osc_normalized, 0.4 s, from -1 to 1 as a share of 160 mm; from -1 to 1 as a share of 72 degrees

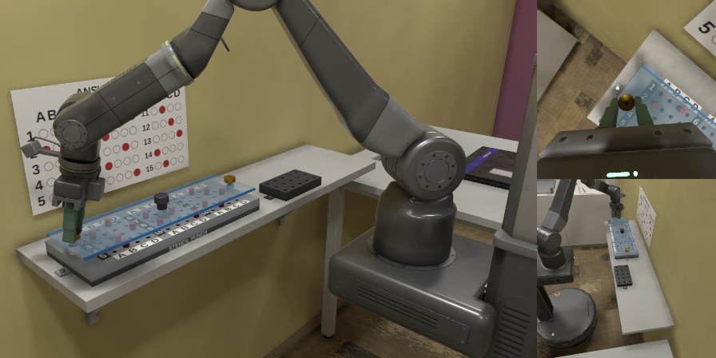R 535 436 78, 16 15 -98, 68 -74 0, 29. Base. Camera -270 814 498, 61 -71 -36, -76 -65 1

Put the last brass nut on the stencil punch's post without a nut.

[-0.002, 0.001, -0.002, 0.000, 0.000, 0.000, 0.30, 0.000, 0.000, 0.000]
